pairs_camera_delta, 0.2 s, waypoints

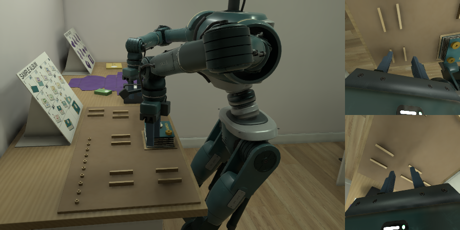R -159 -87 1352, -3 93 36, -57 28 -77, 41. L -56 66 924, -3 93 36, 23 -35 91, 52. Base. Camera 527, 3 -93 -36

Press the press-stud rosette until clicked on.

done
